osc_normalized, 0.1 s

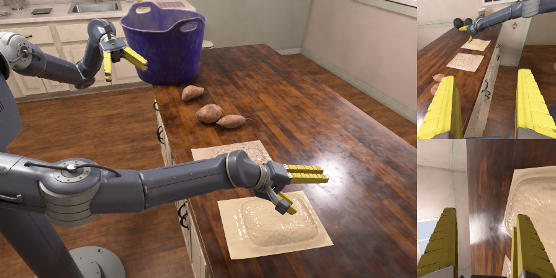R 988 -62 1022, 89 15 -44, -43 -8 -90, 107. L 398 321 1175, 59 -70 -40, -77 -63 -4, 110. Camera 742 -558 1578, -5 79 -62, 100 7 1

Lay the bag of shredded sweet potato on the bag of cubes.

[-0.084, -0.037, -0.001, 0.000, 0.000, 0.000, -1.00, 0.001, 0.000, 0.000, 0.000, 0.000, 0.000, -1.00]
